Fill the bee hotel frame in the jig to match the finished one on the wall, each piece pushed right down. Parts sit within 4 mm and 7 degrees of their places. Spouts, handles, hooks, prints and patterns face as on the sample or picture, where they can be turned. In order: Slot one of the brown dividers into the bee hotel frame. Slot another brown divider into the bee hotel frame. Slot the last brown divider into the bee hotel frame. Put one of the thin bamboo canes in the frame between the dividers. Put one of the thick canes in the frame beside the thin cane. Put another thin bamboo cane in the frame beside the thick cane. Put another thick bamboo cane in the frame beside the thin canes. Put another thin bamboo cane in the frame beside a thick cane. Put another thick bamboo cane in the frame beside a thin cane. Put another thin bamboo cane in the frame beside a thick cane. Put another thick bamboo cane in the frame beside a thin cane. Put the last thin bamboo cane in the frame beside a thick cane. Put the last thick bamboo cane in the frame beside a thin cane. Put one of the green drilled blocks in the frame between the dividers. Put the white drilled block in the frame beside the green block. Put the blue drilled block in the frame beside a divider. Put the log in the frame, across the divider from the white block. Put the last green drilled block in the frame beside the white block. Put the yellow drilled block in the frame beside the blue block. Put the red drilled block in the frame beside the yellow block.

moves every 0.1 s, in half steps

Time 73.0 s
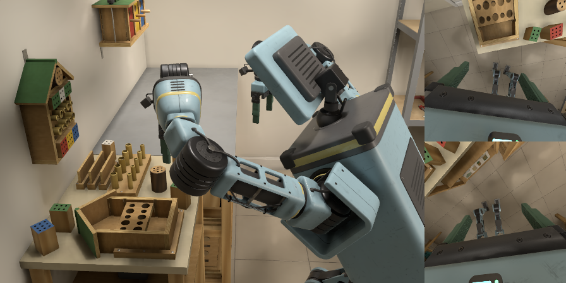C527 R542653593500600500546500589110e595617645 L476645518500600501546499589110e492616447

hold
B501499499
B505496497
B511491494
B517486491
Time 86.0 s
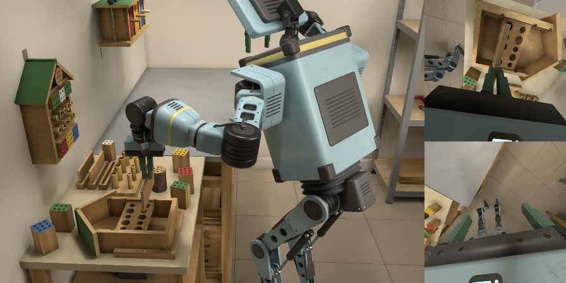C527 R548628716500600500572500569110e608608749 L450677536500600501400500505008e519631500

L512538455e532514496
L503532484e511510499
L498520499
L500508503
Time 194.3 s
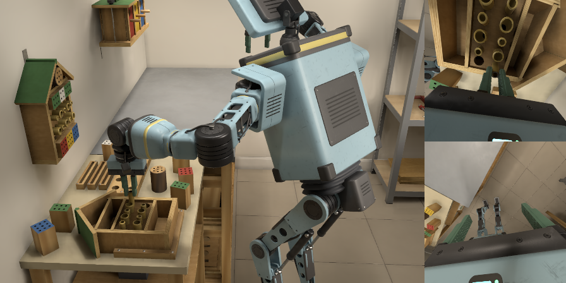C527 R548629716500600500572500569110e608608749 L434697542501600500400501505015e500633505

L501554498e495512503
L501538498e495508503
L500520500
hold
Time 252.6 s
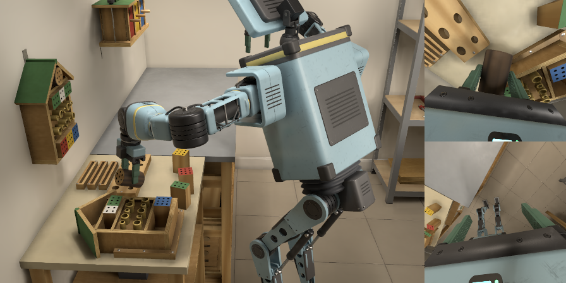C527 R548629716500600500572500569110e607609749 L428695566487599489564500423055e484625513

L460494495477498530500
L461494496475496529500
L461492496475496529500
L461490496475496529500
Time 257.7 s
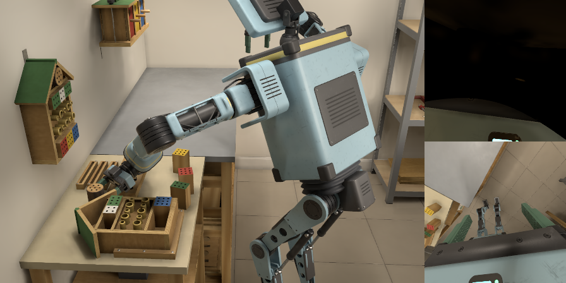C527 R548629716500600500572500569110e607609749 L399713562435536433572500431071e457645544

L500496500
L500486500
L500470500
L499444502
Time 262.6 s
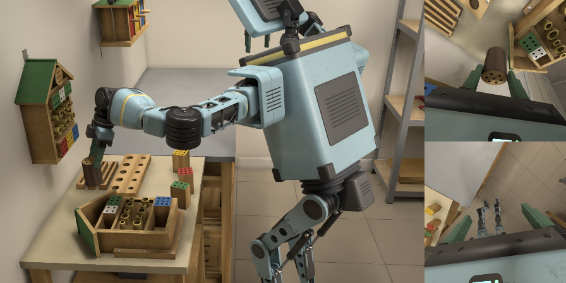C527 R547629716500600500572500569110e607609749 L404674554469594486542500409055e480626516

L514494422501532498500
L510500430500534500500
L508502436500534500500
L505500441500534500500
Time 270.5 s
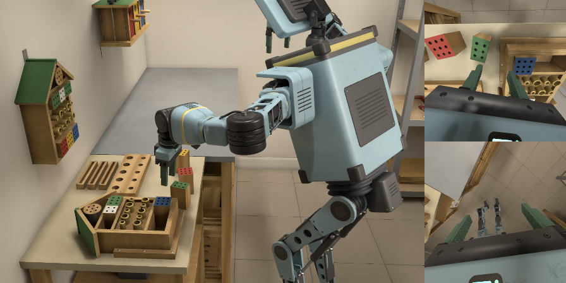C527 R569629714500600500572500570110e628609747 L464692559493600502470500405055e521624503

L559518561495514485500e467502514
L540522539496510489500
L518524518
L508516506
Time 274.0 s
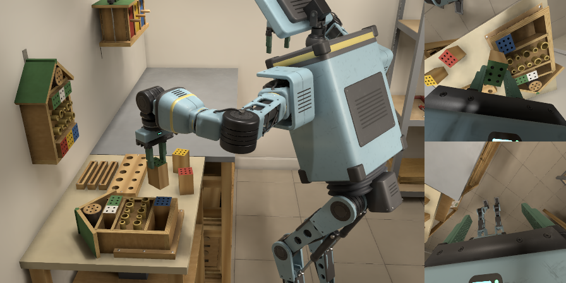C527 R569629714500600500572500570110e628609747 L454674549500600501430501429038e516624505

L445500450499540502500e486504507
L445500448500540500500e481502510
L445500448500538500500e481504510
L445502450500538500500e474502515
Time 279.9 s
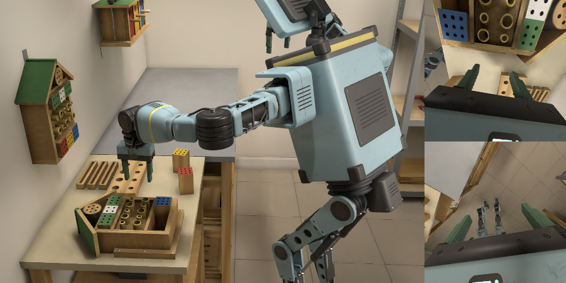C527 R569629714500600500572500570110e628609747 L438692559499600501401499515067e500626515

L544502596501508498500
L543500595500506500500
L543500595500506500500
L543500595501506498500
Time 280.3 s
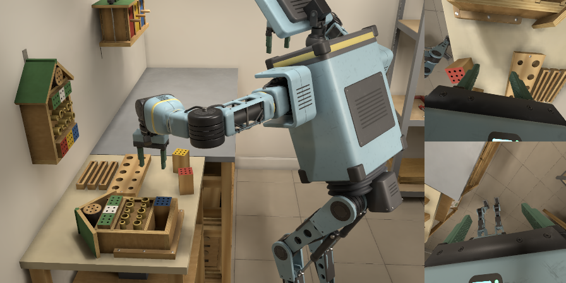C527 R569629714500600500572500570110e628609747 L448692582499600501402499521067e494628520

L544500596501506498500
L543500597500508500500
L543500597500508500500
L544502596498506499500
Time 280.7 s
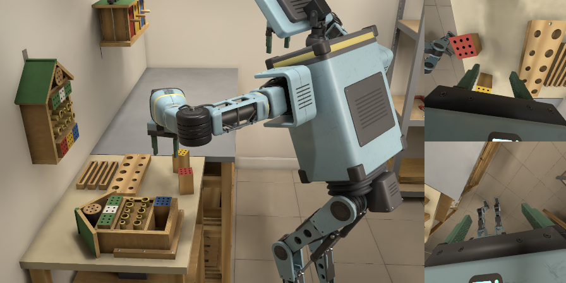C527 R569629714500600500572500570110e628609747 L458692603499600500403499526067e485632531

L544502596500506497500e456514570
L540508592501506498500e461512570
L536512581502506501500e468512568
L525522553500504500500
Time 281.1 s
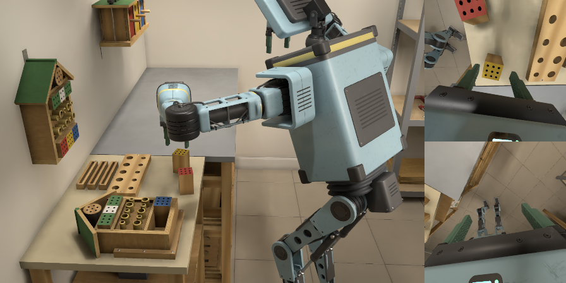C527 R569628714500600500572500570110e628609747 L466693622500600500405500530067e476635546

L512524526
L503518508
hold
L500502500
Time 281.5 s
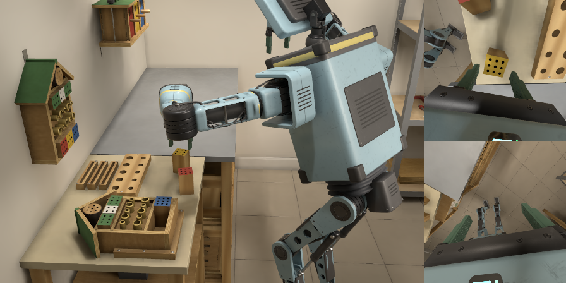C527 R569629714500600500572500570110e628609747 L468697626500600500405500531067e475636550

hold
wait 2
L500506497
L501516496
L501526496500502500500
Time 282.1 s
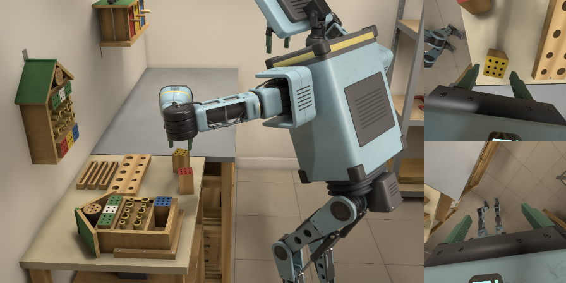C527 R569629714500600500572500570110e628609747 L468698625500600500405500531067e475637549

L500530497
L500526497
L500518500
L500510500
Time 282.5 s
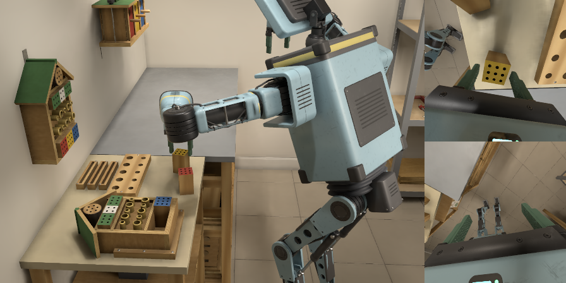C527 R569629714500600500572500570110e628609747 L468703625500600500405500531067e475638549

hold
hold
L500498500500500500460
L500498500500500500460
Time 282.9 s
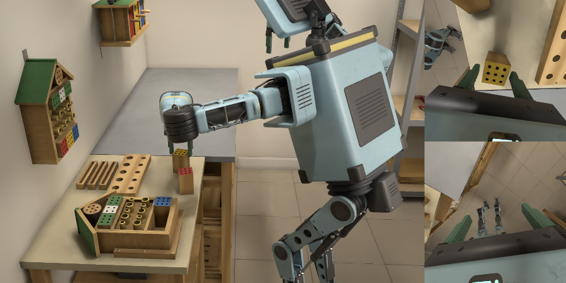C527 R569629714500600500572500570110e628609747 L468704625500600500405500531060e475638549

L500500500500500500460
L500500500500500500490
L500498500500500500490
L500488500500500500490
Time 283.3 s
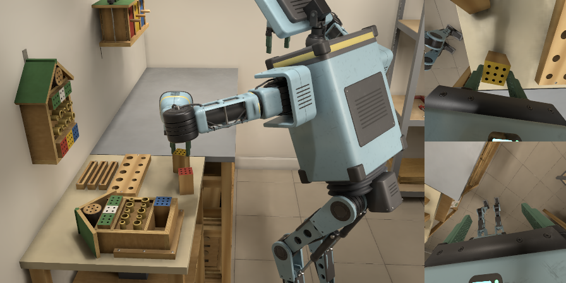C527 R569629714500600500572500570110e628609747 L468704625500600500405500531050e475638549

L500470500
L500444494
L497422485500498500500
L494414464500496500500
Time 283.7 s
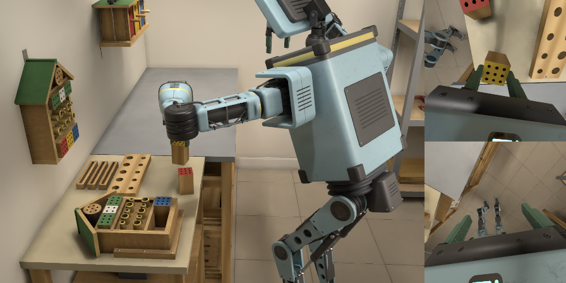C527 R569629714500600500572500570110e628609747 L467693623500600500405500531050e476635547

L493418441500496500500
L491434421500494500500
L490450410500492500500
L489462402500492500500
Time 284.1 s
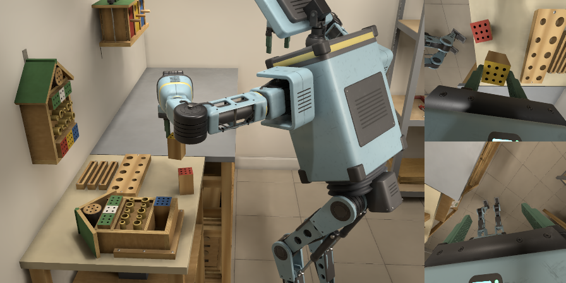C527 R569629714500600500572500570110e628609747 L466677605500600501403499526050e484630533

L489470399500492500500
L489480396498492499500
L489488396498492499500e566494435
L489492396500492500500e572500438
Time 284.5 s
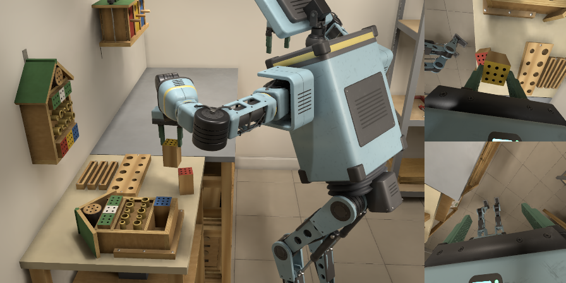C527 R569629714500600500572500570110e628609747 L464674583500600501402500520050e498627517

L489496396500492500500e571502445
L488498395500492500500e569498453
L488500395500492500500
L489500396499492502500
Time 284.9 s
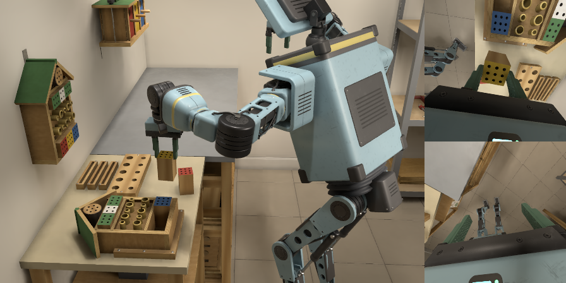C527 R569629714500600500572500570110e628609747 L461674560500600502401500514050e514627506

L489498396499492502500
L489498393500492500500
L489502396500492500500e547504482
L489510402500492500500e537506487
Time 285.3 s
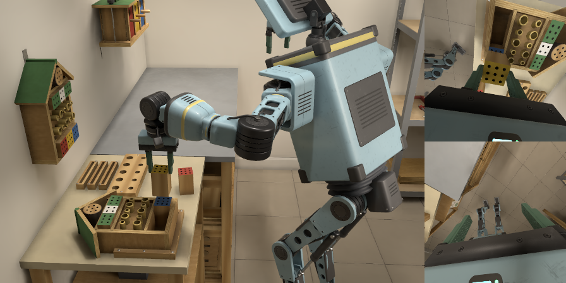C527 R569629714500600500572500570110e628609747 L460674540500600502400499509050e526626501

L490518413498492499500e529504491
L494522442
L498524472499498502500
L499516489
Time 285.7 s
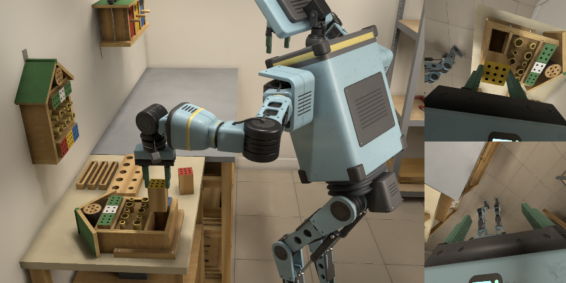C527 R569628713500600500572500570110e628609747 L458678527500600502400500505050e531627499

hold
L499500502
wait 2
L502500501
hold
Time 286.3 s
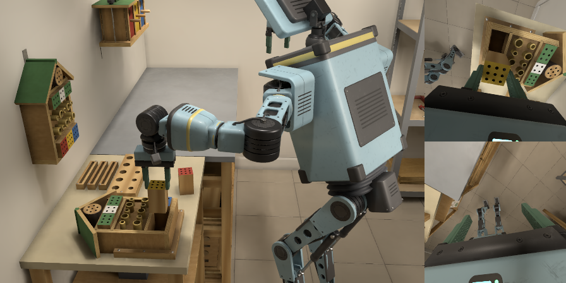C527 R569629714500600500572500570110e628609747 L458679526499600501400499505050e531627499

hold
L501508498500500497500
L503516497498502496500
L501520498
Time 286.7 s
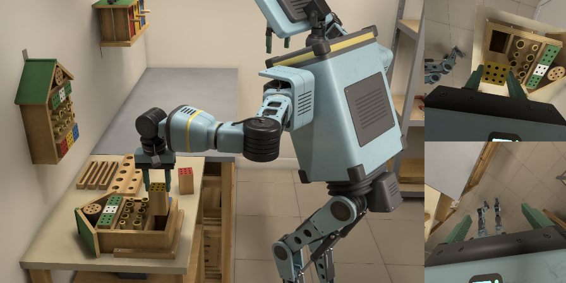C527 R569629714500600500572500570110e628609747 L459682526501600501400501506050e530627500

L500522500
L500522500
L501520498
L501512498
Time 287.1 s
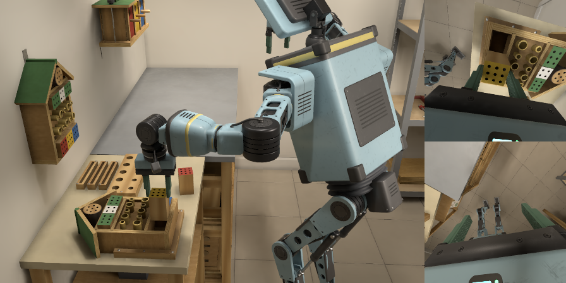C527 R569629714500600500572500570110e628609747 L459686526501600501400501506050e530627500

hold
hold
L502508501e500508500
L502520501e500510500
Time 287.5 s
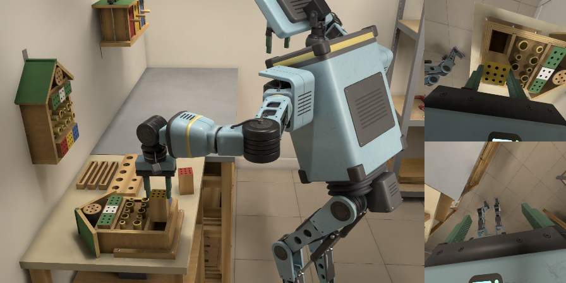C527 R569629714500600500572500570110e628609747 L459688526501600501400501506050e530628500

L500540500e493508502
L500554500e493506502
L500556500e493508502
L501550498e493510502
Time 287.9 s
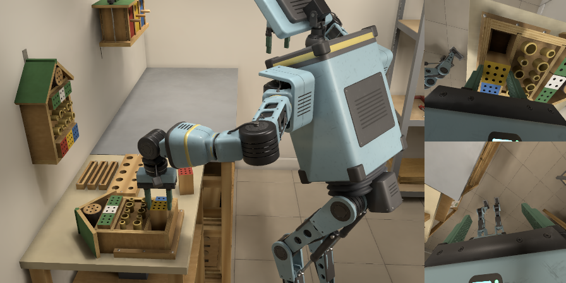C527 R569629714500600500572500570110e628609747 L459698526501600501400501506050e529629500

L502534501
L502522501
L500510500
L501504498
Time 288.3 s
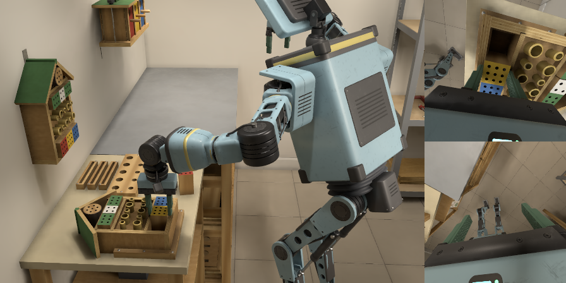C527 R569629714500600500572500570110e628609747 L459702526501600501400501506050e529630500

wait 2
L500502500
L500502500498500499510
L500500500500500500506
hold
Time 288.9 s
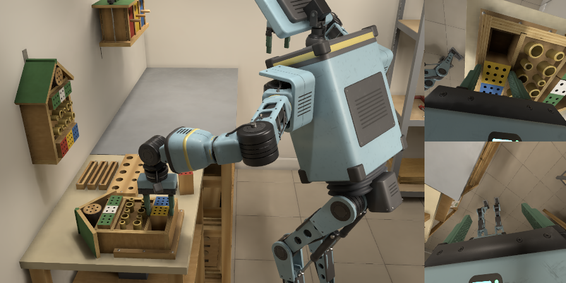C527 R569629714500600500572500570110e628609747 L459703526501600501400501506060e528630500

L500484500
L499470504
L498456527500498500500
L497450553500494500511e481498507
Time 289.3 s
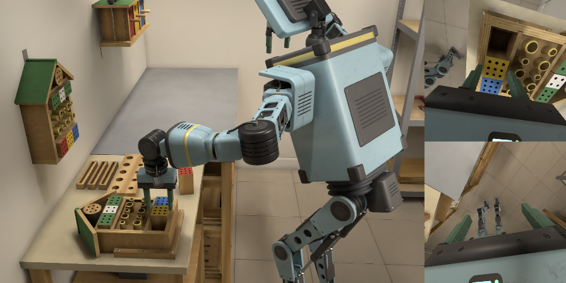C527 R569628714500600500572500570110e628609747 L458698527501600501400501506056e528629500

L496464581500492500500e466502513
L498486601500490500500e453502518
L504498609500490500500e448502521
L513500611500490500500e449504522
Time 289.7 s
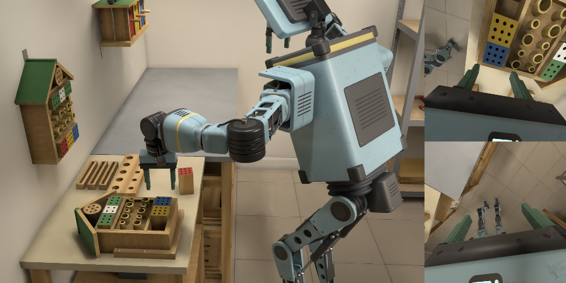C527 R569629714500600500572500570110e628609747 L458692545501600501400501499067e520629503

L523500609500490500500e452502522
L532500604500490500500e452502525
L542498602502490501500e454502526
L549502597502490501500e454502529
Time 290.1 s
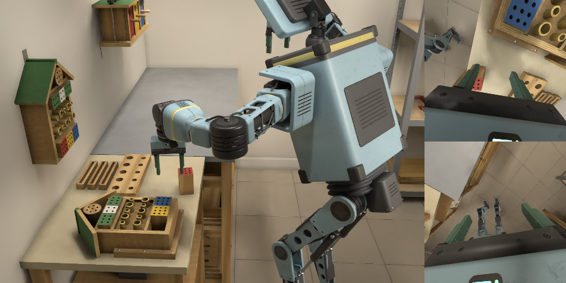C527 R569628714500600500572500570110e628609747 L463692568501600500400501492067e509630509

L551506594500490500500e451500532
L549514584500492500500e449504538
L533520554
L515522526
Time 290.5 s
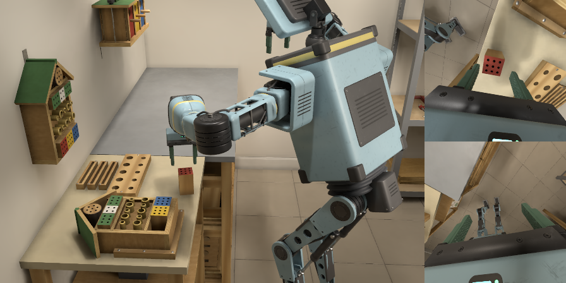C527 R569629714500600500572500570110e628609747 L473693587500600500401500486067e499630516

L506520508501498498500
hold
L500502500
hold
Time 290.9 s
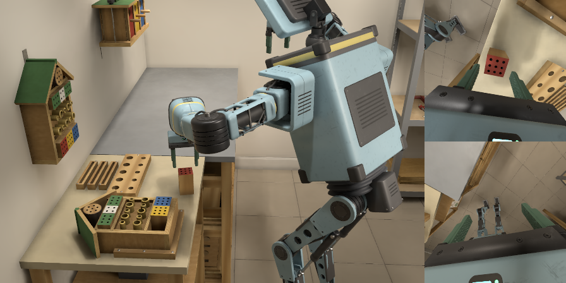C527 R569629714500600500572500570110e628609747 L475697589500600500401500485067e498630517

hold
L500510497
L500518494
L500526494
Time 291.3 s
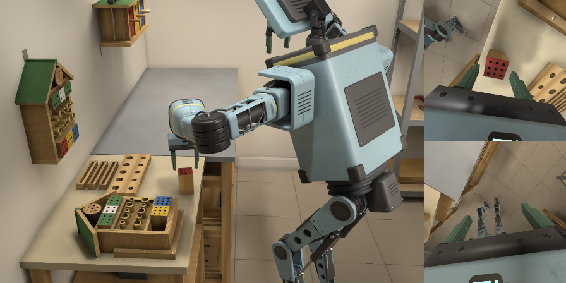C527 R569629714500600500572500570110e628609747 L475699589500600500401500485067e498630517

L500532497
L501528498
L500518500
L500508500
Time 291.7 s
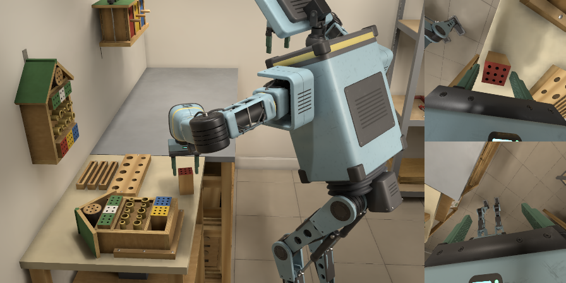C527 R569629714500600500572500570110e628609747 L475704588500600500401500485067e497630517

L500504500
hold
L500500500500500500460
L500498500500500500460
L500498500500500500460
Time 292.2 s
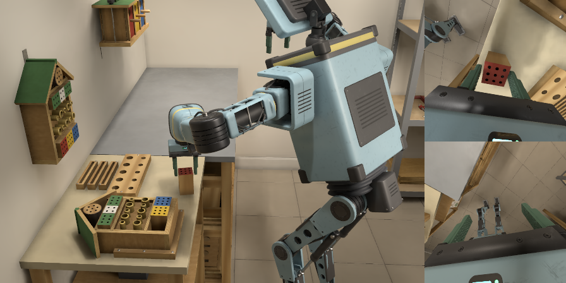C527 R569629714500600500572500570110e628609747 L475705588500600500401500485051e497630517

L500500500500500500460
L500498500500500500490
L500486500500500500490
L500466500500500500490
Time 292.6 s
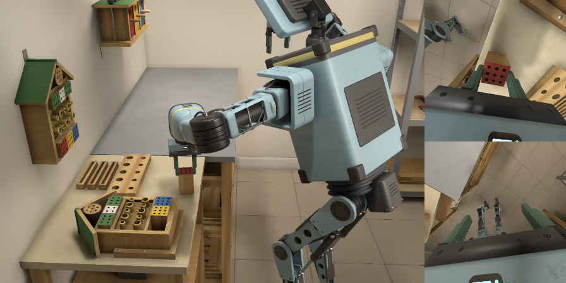C527 R569629714500600500572500570110e628609747 L475703588500600500401500485050e498630517

L497438497
L493414489
L485402474e524500481
L478406458500502500500e529506478
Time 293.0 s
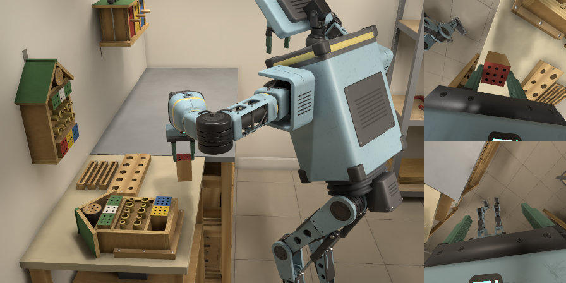C527 R569629714500600500572500570110e628609747 L473687586500600500401500485050e502629514

L465424436500506500500e537508472
L457446418500508500500
L453468407500506500500
L453486402498508499500
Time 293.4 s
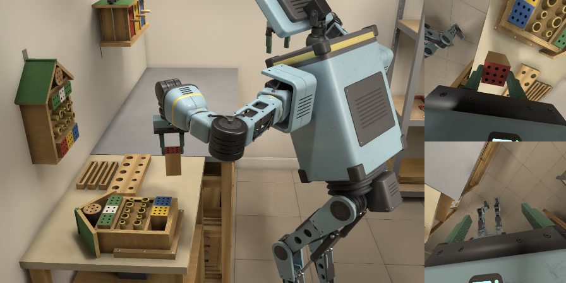C527 R569629714500600500572500570110e628609747 L465674569500600501401500490050e511630508

L458496398498508499500e539504478
L468500393499508502500e546508477
L479500390499508502500e548506478
L487498389500510500500e545502481
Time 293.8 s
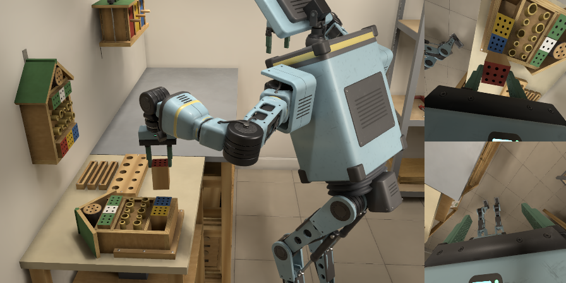C527 R569628714500600500572500570110e628609747 L458674546500600501400500496050e520631503

L494500387500510500500e547490482
L499500391500508500500e546478484
L503506395500508500500
L505514405500508500500
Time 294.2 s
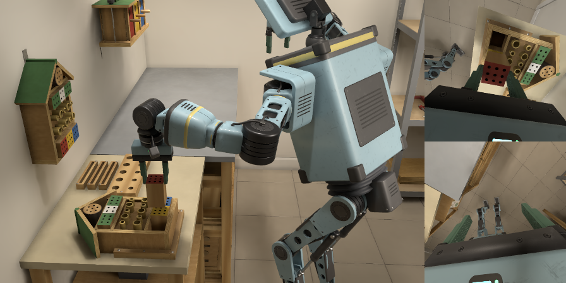C527 R569628714500600500572500570110e628609747 L457674525501600502400501502050e530629500

L505524436
L502526467499504502500
L499518489
L498508499
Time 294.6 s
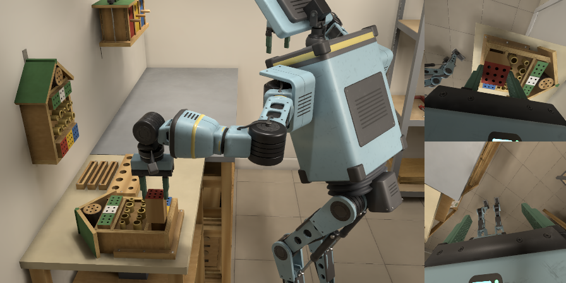C527 R569629713500600500572500570110e628609747 L458679513500600502400500506050e534629499

hold
hold
hold
L498508499
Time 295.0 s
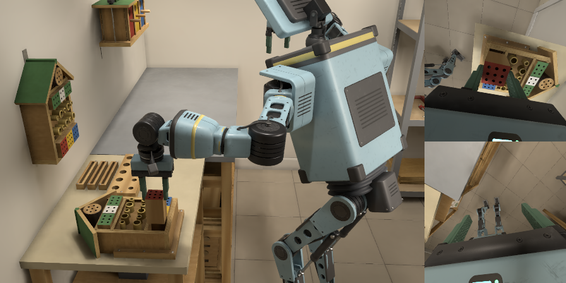C527 R569629714500600500572500570110e628609747 L458680513500600501400500506050e534629499

L497516497498500499500e493510502
L497522497
L497524500
L500524500
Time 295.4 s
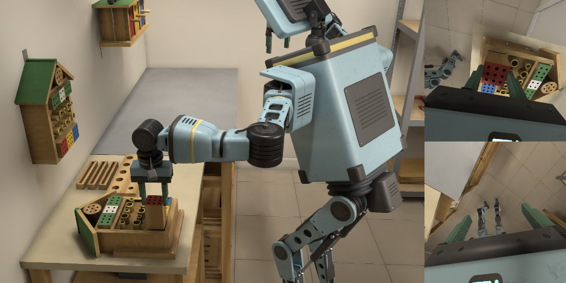C527 R569628714500600500572500570110e628609747 L457684513501600501400501506050e533630499

L503520500
L501512498
L500504500
hold
hold
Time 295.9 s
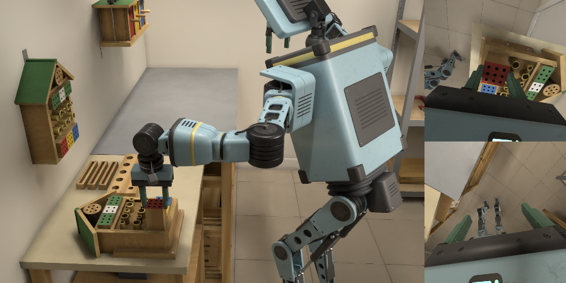C527 R569628714500600500572500570110e628609747 L458687513501600501400501506050e533631499

L500508500
L500520500
L500538500
L500552500e500514500
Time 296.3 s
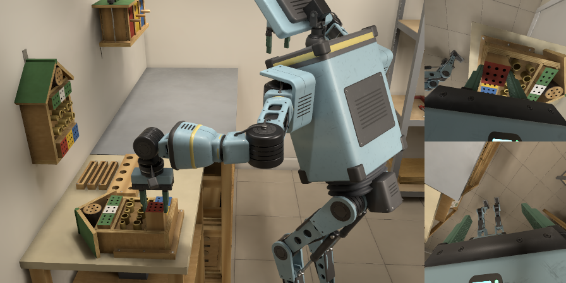C527 R569629714500600500572500570110e628609747 L458692513501600501400501506050e533631499

L500556500e496520502
L500552500
L501536498
L500520500
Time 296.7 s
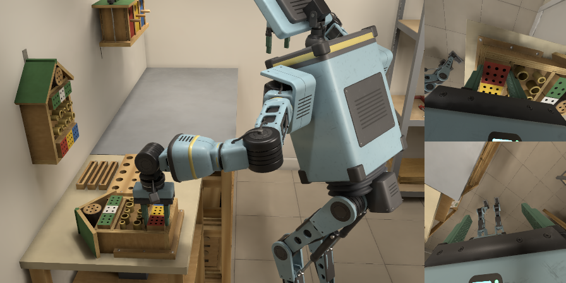C527 R569628714500600500572500570110e628609747 L457702513501600501400501505050e532634499

L500510500
hold
hold
L500504500
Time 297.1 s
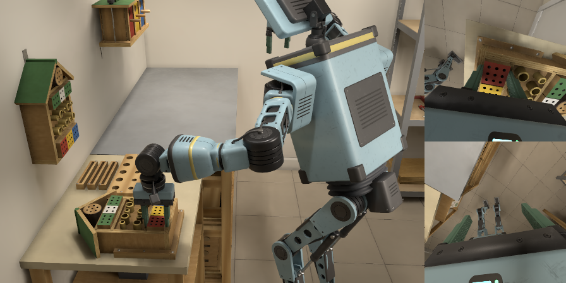C527 R569629714500600500572500570110e628609747 L458703513500600501400500505050e532634499

L500502500500500500510
L500502500500500500506
L500498500
L500486500
